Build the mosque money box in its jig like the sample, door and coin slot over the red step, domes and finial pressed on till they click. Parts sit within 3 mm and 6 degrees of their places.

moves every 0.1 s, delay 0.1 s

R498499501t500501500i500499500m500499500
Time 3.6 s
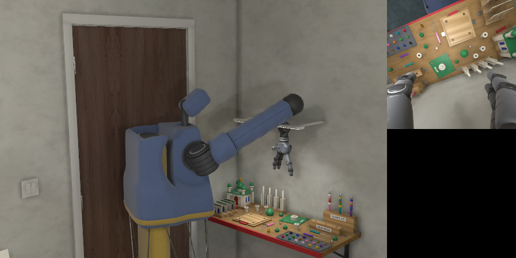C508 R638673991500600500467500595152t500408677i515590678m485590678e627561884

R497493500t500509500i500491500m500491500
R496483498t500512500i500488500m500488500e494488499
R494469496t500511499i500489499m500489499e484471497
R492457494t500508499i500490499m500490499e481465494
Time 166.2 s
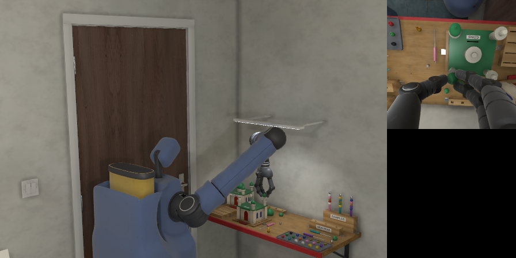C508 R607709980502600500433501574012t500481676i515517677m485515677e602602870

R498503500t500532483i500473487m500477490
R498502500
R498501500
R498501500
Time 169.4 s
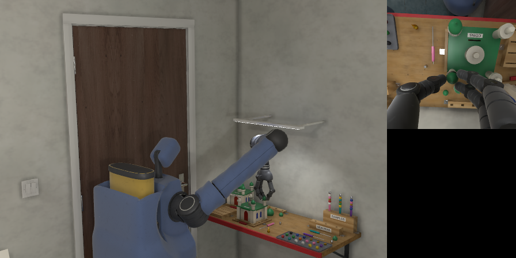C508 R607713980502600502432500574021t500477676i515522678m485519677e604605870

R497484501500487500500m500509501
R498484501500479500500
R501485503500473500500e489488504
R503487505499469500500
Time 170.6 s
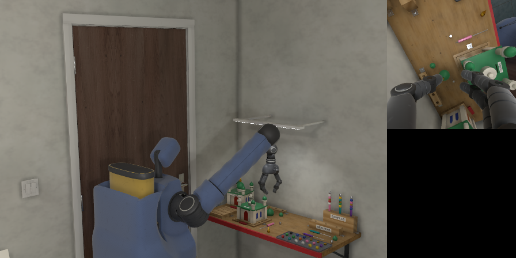C508 R618707990499600501407499463039t500469676i515531678m485530678e596599880

R513525510500467499500e511523516
R513526510500467500500e511525516
R512527510500467500500e510525516
R512526511501467499500e510525516
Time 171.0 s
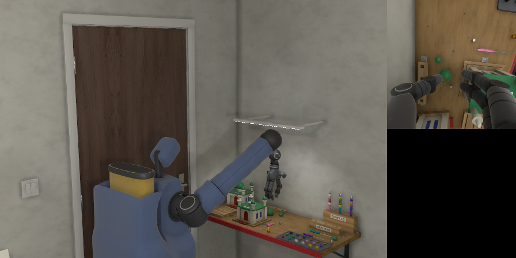C508 R624718995499600500435499424039t500469676i515531678m485530678e599608887

R512526510501467499500e508523515
R513525508500467499500e508525514
R515522506500467499500e508524513
R516520505501468500500e509523510
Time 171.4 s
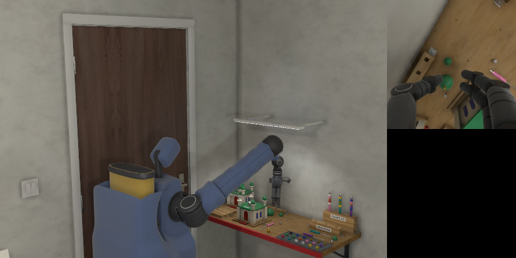C508 R630729999500600499479499402039t500469676i515531678m485530678e603617893

R515516503501471500500e508520508
R513513501501476499500e505515508
R507511501500485499500
R503509500500492499500
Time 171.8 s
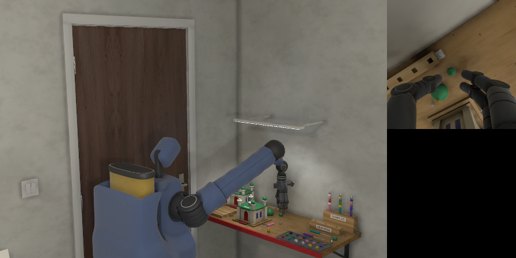C508 R637737999500600500519500402039t500469676i515531678m485530678e605624896

R500505500
R500500500501499500500
R499498500
R498498500500500500500
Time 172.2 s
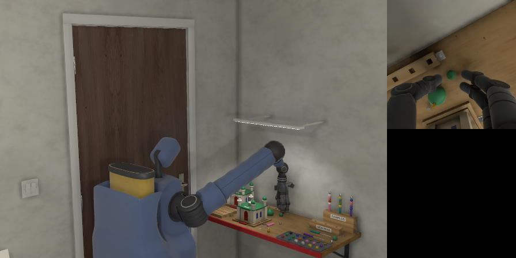C508 R637739999500600500522500403039t500469676i515531678m485530678e606625896

R498499500t500503500i500496500m500496500
R498501501m500495500
R498504501t500504500i500496500e505512503
R497508501t500503501i500496500m500497500e508518503
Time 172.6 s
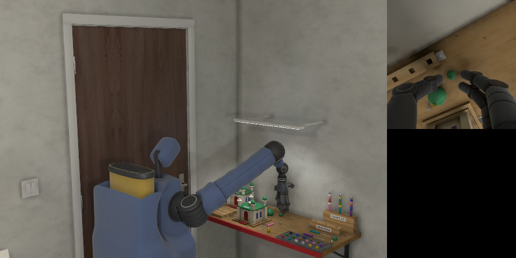C508 R637740999500600500522500403034t500471676i515528678m485527678e606625896

R498512500t500506499i500495499m500495499e508519503
R497513501t500502500i500498500m500499500e505516505
R497512501t500506498i500495499m500495499
R497510501t500499501i500501501m500502501
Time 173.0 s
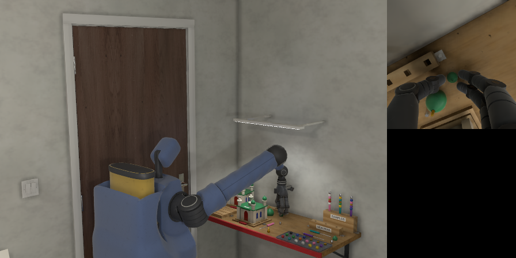C508 R637745999500600500522500403026t500475676i515524677m485523678e608631896

R499506500t500498501
R499502500
hold
Rt500496502
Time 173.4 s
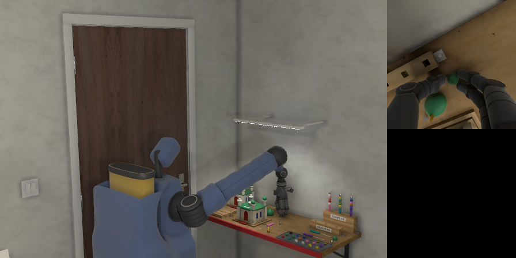C508 R636747999500600500522500403024t500477676i515523677m485522678e609632897

Ri500503501m500503501
Rt500501502i500498501m500498501
R499501500t500503501i500496501m500496501
Rt500504500m500495500
R499501499t500506500i500494500m500494500
R499501499i500494500m500494500
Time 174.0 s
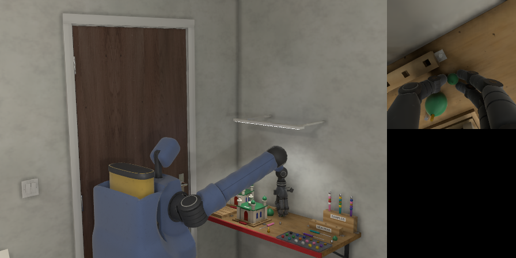C508 R636747999500600500522500403019t500479677i515521679m485520678e609632897

Rt500500499i500494500m500499500
Rt500509496i500494497m500492497
Rt500518492i500488494m500486494
Rt500526488i500483492m500481491
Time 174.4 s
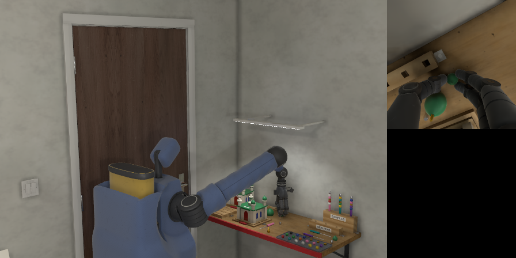C508 R637747999500600500522500403014t500480676i515516678m485517678e609632897

R498498500m500482492
R498495499i500485494m500482492
R499490499
R499486500
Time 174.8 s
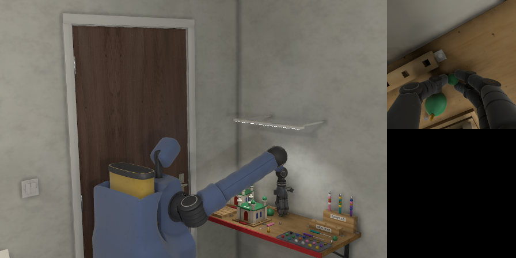C508 R636746999500600500522500403013t500482676i515516677m485517678e609632897

R498487500
R498491500
R499495500
hold
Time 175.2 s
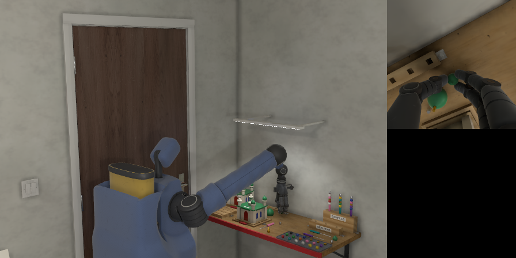C508 R636742999500600500522500403013t500482676i515516677m485517678e608630896

hold
hold
R495494500
R490488500
R482481500
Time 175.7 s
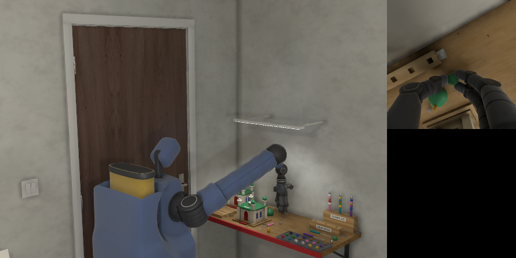C508 R635741999500600500522500403013t500482676i515516677m485517678e608629896

R474477500
R465471500
R459467501
R456464501
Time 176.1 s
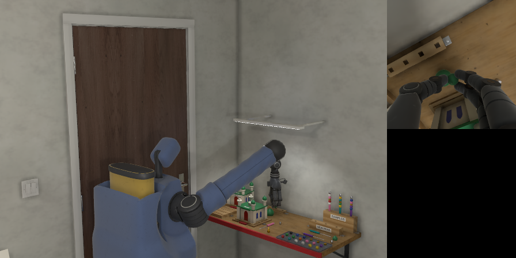C508 R622729999500600500522500403013t500482676i515516677m485517678e605621893

R457466501
R461469500
R464472500e483477501
R466474500500500499500e478470501
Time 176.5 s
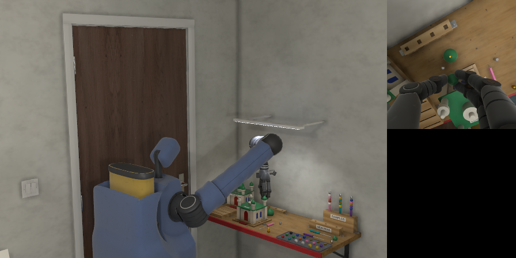C508 R607717999500600500522500403013t500482676i515516677m485517678e601614892

R466476499500500496500e480475500
R466482499e487486501
R468489500500500499500e492493502
R478496500
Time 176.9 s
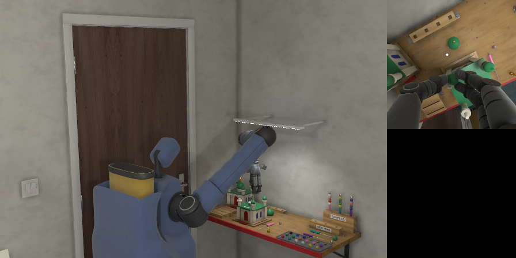C508 R593709999504600501522500403013t500482676i515516677m485517678e593603891

R486502500
R493503499
hold
R498498500
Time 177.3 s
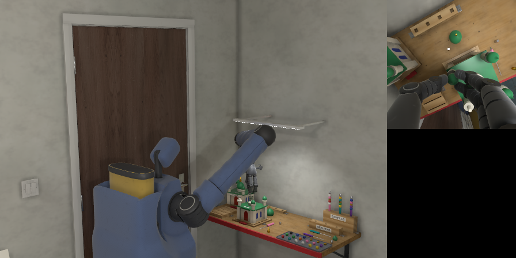C508 R588710999504600501522500403013t500482676i515516677m485517678e592603892

hold
hold
hold
R499499500500500501500t500531484i500479491m500474488
R500500500500500502500t500533482i500477490m500472487
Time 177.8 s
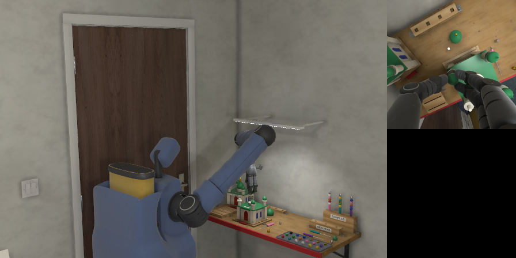C508 R588709999504600501522500403013t500482676i515516677m485517678e592603892

R500500500500500502500
R499500500501500502500m500472486
R498500500
R499501500500500501500
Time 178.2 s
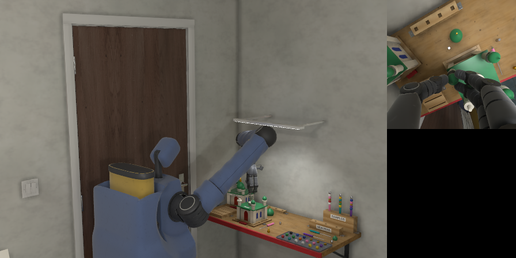C508 R588710999501600501522501403012t500482676i515516677m485517678e594604891

R498501500
R498503500
R499505500
R499508500
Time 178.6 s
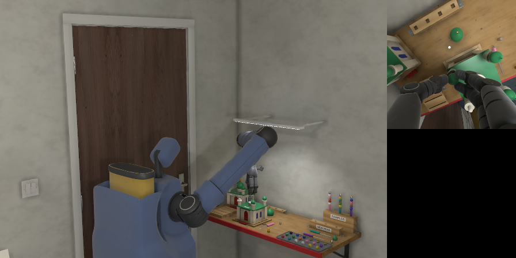C508 R588711999500600501522501403012t500482676i515516677m485517678e595605891

R498510500
R498511500
R498512500
R499514500i500475489m500473488
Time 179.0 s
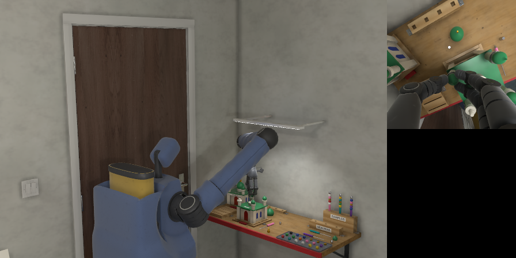C508 R588714999500600501522501403012t500482675i515516677m485517677e596606892

hold
hold
R499507500
R499501499
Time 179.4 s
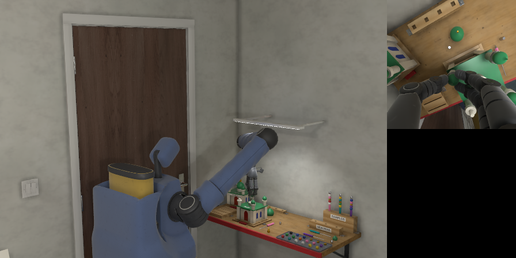C508 R588714999500600501522501403011t500483675i515516677m485517677e596607892

R499498499
R498496499
hold
R498496499
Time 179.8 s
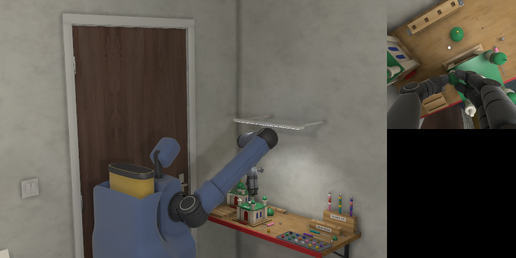C508 R588714999500600501522501403012t500483675i515516677m485518677e595606892

R498496500
R498497500
hold
hold
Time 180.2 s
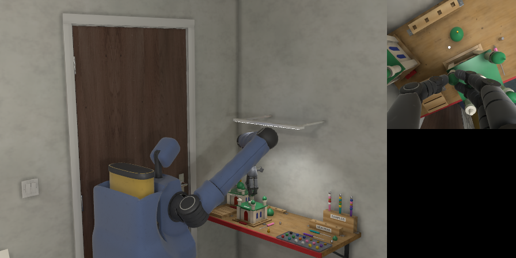C508 R588713999500600501522501403012t500483675i515516677m485518677e595606891

hold
R499501500t500517493i500487495m500485495
R499502500t500499500i500499500m500499500
Rt500499500i500501500m500501500
R498498500t500498500i500503500m500503500
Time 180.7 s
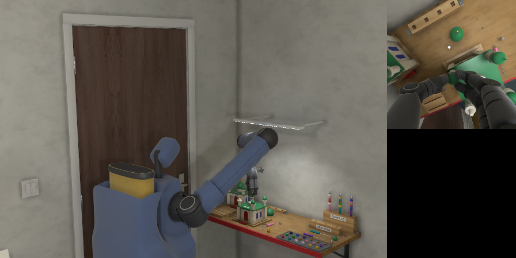C508 R588714999500600501522501403013t500482676i515516678m485518678e596606892

R498497500t500498500i500504500m500504500
R498495500t500492500i500510500m500508500
R499490500t500488500i500514500m500511500
R500484499t500491500i500510500m500508500
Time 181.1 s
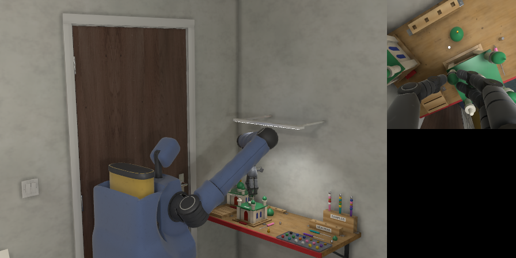C508 R588713999500600501522501403022t500477676i515521678m485523678e595606891

R504478495500501499500i500505500m500504500
R510476490500503499500
R519483482500506500500e505493482
R528494473500508500500
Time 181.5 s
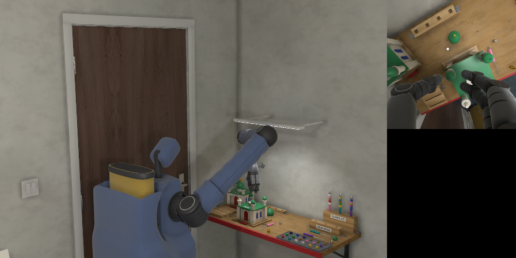C508 R590705999501600501520501402040t500468676i515531678m485530678e594602888

R537501466500510500500
R540504463499511500500
R542505461499512500500
R542505461500513500500e518509466
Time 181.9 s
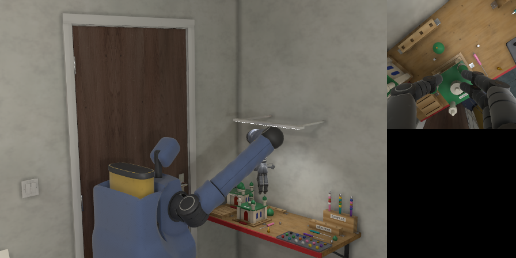C508 R605705986500600501507501400040t500468676i515531678m485530678e601603875

R541505461500512500500
R539504463499512499500
R536504466499512499500
R532505469499512499500
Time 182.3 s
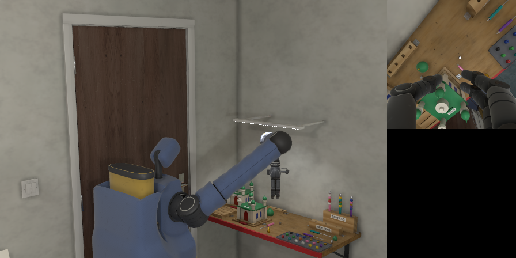C508 R623707969500600501488501401040t500468676i515531678m485530678e608607860

R530507470499513500500e511509478
R529509470500514500500
R530511467500517499500
R532514464499520499500
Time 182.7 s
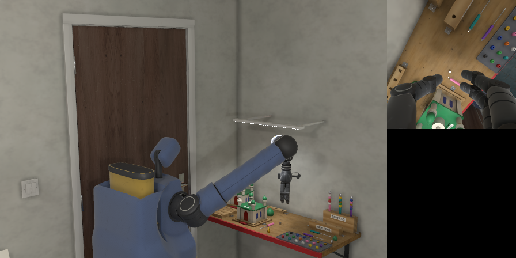C508 R637711956500600501469501405040t500468676i515531678m485530678e613610849

R535516462499523500500e512518474
R537517460499524500500e512519473
R537517459499524499500e512520472
R537517459500524499500e511520473
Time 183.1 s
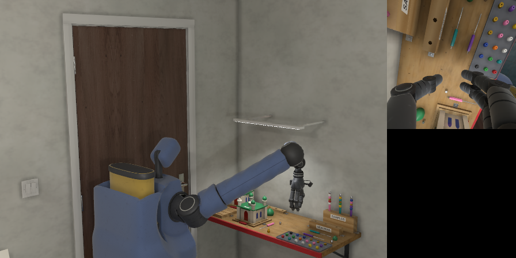C508 R653718940500600500441500419040t500468676i515531678m485530678e619618836

R537517459500524499500
R537516458499525499500
R538516459499524499500
R538517459500524500500e507519480
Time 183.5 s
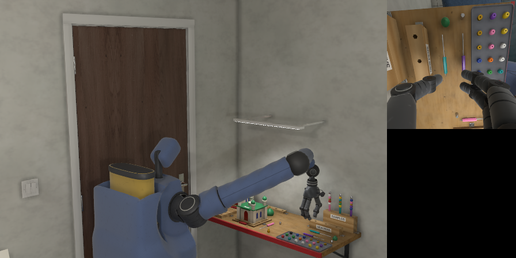C508 R669726922500600500416500446040t500468676i515531678m485530678e623626824

R536517460500524500500
R534515462499522499500
R530513466499519499500
R525511472500516499500
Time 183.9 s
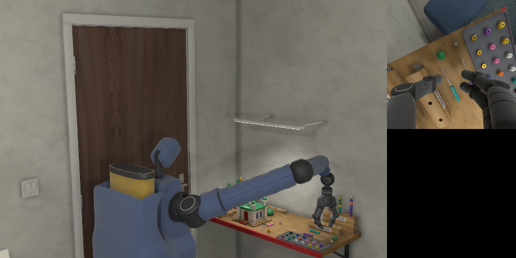C508 R685733906499600500403499477040t500468676i515531678m485530678e625633815

R517509482500511499500
R508507490499506499500
R502504497
R499500499
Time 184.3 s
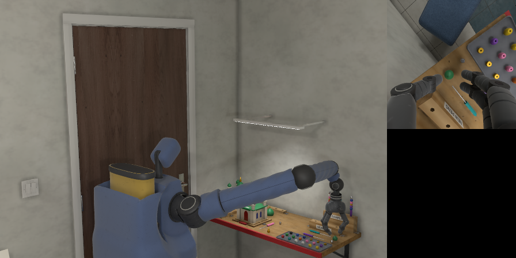C508 R693738897499600500400499494040t500468676i515531678m485530678e626638812

hold
hold
R500501501t500503500i500496500m500496500
R501504503t500504500m500495500
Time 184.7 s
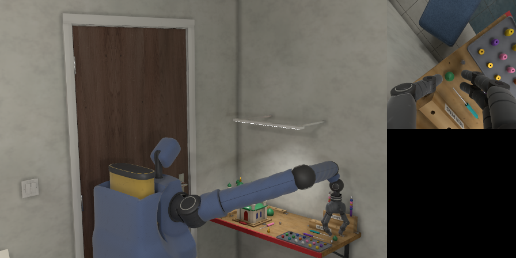C508 R694739896500600500400500495040t500468676i515531678m485530678e626638812

R502508504i500496500m500495500e502503507
R502511504t500500501i500500501m500499500
R502512503t500506499i500495499m500495499
R501512503t500502500i500497500m500499500
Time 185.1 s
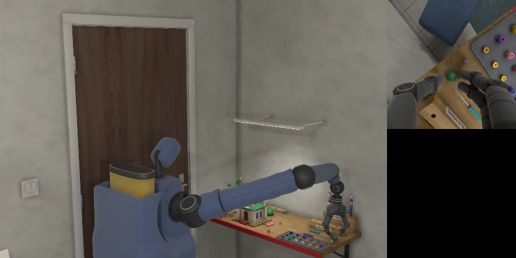C508 R695743898500600500400500495032t500472676i515527678m485526678e627639814

R500509501t500507498i500494498m500494498
R499505500t500499500i500501500m500501500
Rt500499501i500501501
R498500500t500497502
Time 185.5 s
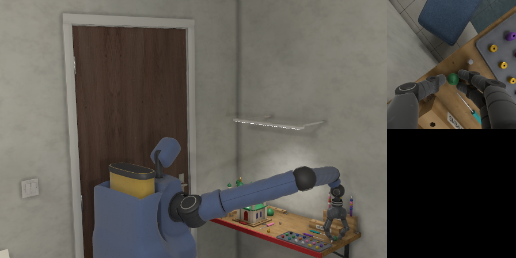C508 R696747899500600500400500495024t500476675i515523677m485522677e628641815

Rm500502501
Rt500497502
Rt500502501i500496500m500497500
Rt500504500i500495500m500496500
R499500500t500505500i500495500m500496500
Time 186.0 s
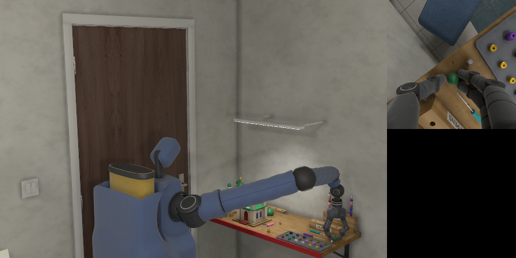C508 R696747899500600500400500495024t500477677i515523678m485523678e628641815

Rt500505500i500495500m500496500
Rt500505500i500495500m500496500
Rt500499500i500499500m500496500
Rt500505498i500497499m500497499
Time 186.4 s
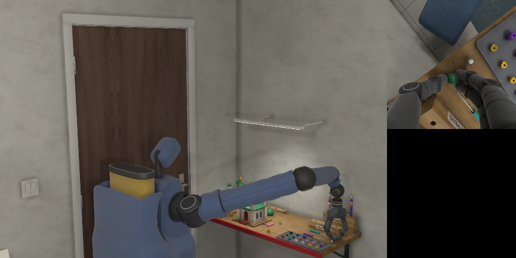C508 R696747899500600500400500495017t500479677i515518679m485520678e628641815

Rt500515494i500490496m500491496
Rt500523490i500484493m500485494
R498497499t500524489i500483493m500483493
R498494499i500483493
R498490500m500482493
